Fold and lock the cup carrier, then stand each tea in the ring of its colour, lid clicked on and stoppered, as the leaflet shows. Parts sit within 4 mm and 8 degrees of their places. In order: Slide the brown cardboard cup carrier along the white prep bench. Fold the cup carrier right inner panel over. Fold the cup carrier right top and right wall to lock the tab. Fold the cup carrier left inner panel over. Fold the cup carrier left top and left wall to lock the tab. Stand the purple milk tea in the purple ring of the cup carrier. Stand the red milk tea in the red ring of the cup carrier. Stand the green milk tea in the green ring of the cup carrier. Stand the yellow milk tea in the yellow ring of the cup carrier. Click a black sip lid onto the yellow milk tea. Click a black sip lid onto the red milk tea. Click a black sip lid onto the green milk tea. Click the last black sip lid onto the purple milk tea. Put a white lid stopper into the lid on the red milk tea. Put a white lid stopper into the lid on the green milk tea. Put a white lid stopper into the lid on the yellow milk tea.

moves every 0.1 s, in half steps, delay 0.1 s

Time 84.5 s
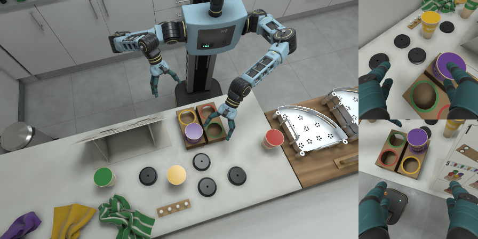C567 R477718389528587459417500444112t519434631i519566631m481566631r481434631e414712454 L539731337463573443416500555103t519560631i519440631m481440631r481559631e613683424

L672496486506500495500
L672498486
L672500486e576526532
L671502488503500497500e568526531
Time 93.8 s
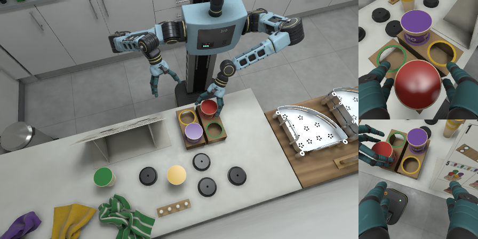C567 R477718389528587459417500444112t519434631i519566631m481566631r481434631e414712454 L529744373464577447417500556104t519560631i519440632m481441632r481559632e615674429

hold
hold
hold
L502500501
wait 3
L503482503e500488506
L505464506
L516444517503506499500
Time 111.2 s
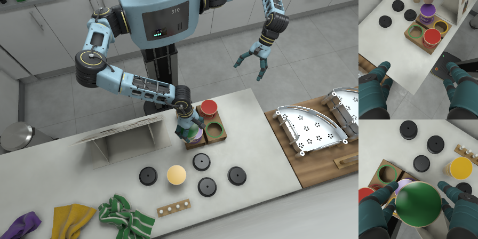C567 R508714331520596481432500427072t519456631i519544631m481547631r481453631e423637354 L573703399469587461422501563104t519560631i519440632m481440631r481560631e590663497

R632506567m500468496r500530496
R627524564m500467496
R618548559498502499500r500531496
R595564548m500467496e604550540
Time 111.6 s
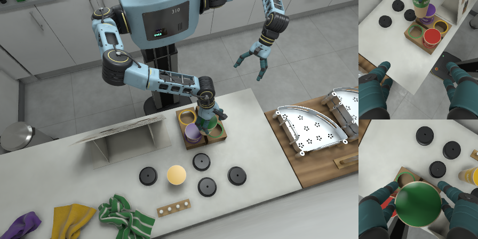C567 R529716341520596482431500428072t519456631i519544631m481547631r481453631e442640357 L573703399469587461422501563104t519560631i519440632m481440631r481560631e590663497

R563570535m500466495r500532495
R532558520r500533495
R511538509m500465495
Rr500534495
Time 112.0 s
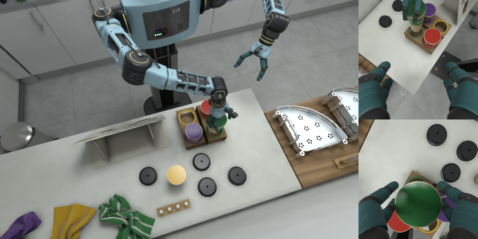C567 R540726346519596481430500428072t519456631i519544631m481547631r481453631e456647362 L573703399469587461422500563104t519560631i519440632m481440631r481560631e590663497

R497504501m500464495
hold
Rm500463494r500535494
Rr500536494
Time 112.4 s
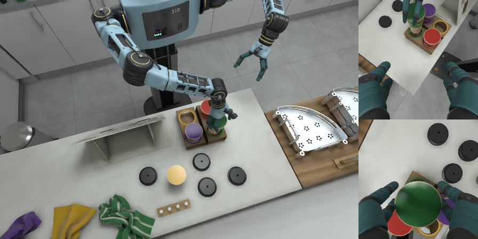C567 R540728346520596481430500428072t519456631i519544631m481547631r481453631e457648362 L573703399469587461422501563104t519560631i519440632m481440631r481560631e590663497

Rm500462494
R496502503
R498518503m500461494r500537494
R500538504
R500560504m500460493r500538493
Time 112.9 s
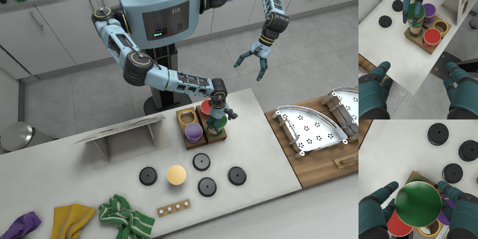C567 R540729346520596481430500428072t519456631i519544631m481547631r481453631e457649362 L573703399469587461422500563104t519560631i519440632m481440631r481560631e590663497

R500570504
R498570503
R498560503m500459493r500539493
R496546503m500459492e512528511
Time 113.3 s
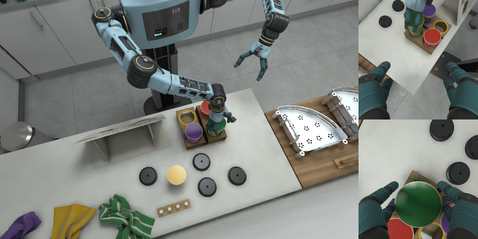C567 R541739346520596481430500428072t519456631i519544631m481547631r481453631e459656364 L573703399469587461422500563104t519560631i519440632m481440631r481560631e590663497

R496532503t500489500i500511500m500468499r500530499e509518509
R496518503t500484500i500516500m500475503r500523503
Rm500477503r500521503
R496500503m500480503r500520503
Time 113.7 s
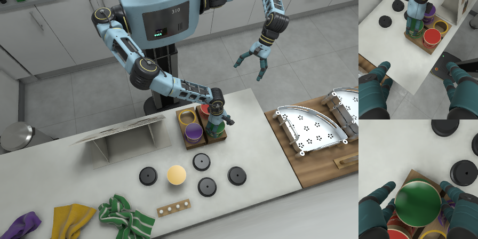C567 R541745346520596481430500428088t519447632i519552632m481546632r481452632e461659365 L573703399469587461422500563104t519560631i519440632m481440631r481560631e590663497

Rm500482502r500518502
Rm500484502r500516503
Rm500487502r500513502
Rm500489502r500511502
Rm500491501r500509501
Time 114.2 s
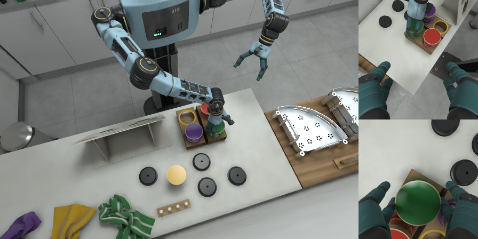C567 R541745346520596481430500428103t519440631i519560632m481548635r481450634e461659365 L573703399469587461422501563104t519560631i519440632m481440631r481560631e590663497

Rm500493501r500507501
Rm500496500r500505501
Rm500498499r500503500
Rm500500499r500501500
Rm500502499r500499499
Rm500504499r500497499
Rm500505498r500496498
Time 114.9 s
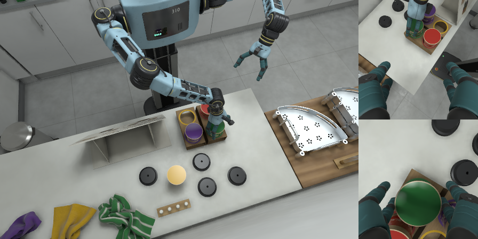C567 R541746346520596481430500428103t519440631i519560632m481550634r481450634e461659365 L573703399469587461422500563104t519560631i519440632m481440631r481560631e590663497

Rm500507498r500494498
Rm500507498r500493498
hold
R495498502m500504499r500496499
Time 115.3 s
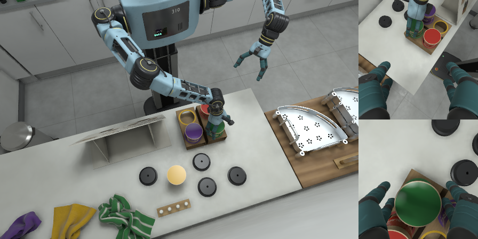C567 R541746346520596481430500428103t519440631i519560632m481556632r481444632e461659365 L573703399469587461422501563104t519560631i519440632m481440631r481560631e590663497

hold
hold
hold
hold
